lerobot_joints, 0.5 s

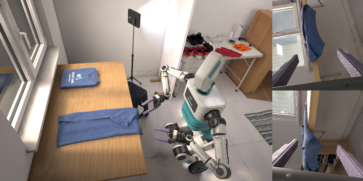R joints 59 64 -101 139 -36 -57 -166, 478 -134 736, 91 37 -16, -18 0 -98, 110. L joints 24 66 -72 140 -49 -46 5, 440 124 734, 89 -45 -10, -8 6 -100, 110. Torso joints 120. Base. Camera 791 898 1951, -16 -72 -68, -98 18 5
{"right_j1.pos": 59.3, "right_j2.pos": 64.2, "right_j3.pos": -101.0, "right_j4.pos": 138.5, "right_j5.pos": -36.4, "right_j6.pos": -57.3, "right_j7.pos": -165.7, "right_grip.pos": 86, "left_j1.pos": 23.8, "left_j2.pos": 66.4, "left_j3.pos": -71.6, "left_j4.pos": 140.3, "left_j5.pos": -49.3, "left_j6.pos": -46.3, "left_j7.pos": 5.2, "left_grip.pos": 86, "t1.pos": 120.2, "forward.pos": 0.0, "left.pos": 0.0, "turn_left.pos": 0.0}

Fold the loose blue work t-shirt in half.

{"right_j1.pos": 59.3, "right_j2.pos": 64.2, "right_j3.pos": -101.0, "right_j4.pos": 138.5, "right_j5.pos": -36.4, "right_j6.pos": -57.3, "right_j7.pos": -165.7, "right_grip.pos": 86, "left_j1.pos": 11.3, "left_j2.pos": 56.7, "left_j3.pos": -50.6, "left_j4.pos": 138.2, "left_j5.pos": -31.0, "left_j6.pos": -43.6, "left_j7.pos": -11.9, "left_grip.pos": 86, "t1.pos": 120.3, "forward.pos": 0.0, "left.pos": 0.0, "turn_left.pos": 0.0}
